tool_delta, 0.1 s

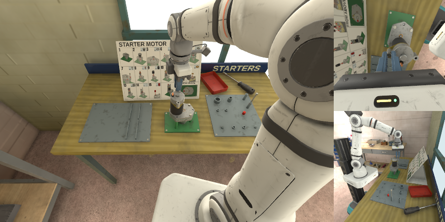R 43 405 442, 0 100 0, 27 0 -96, 10. Camera 605, 0 79 61, 100 0 0

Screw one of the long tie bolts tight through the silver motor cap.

R498500499500500500490
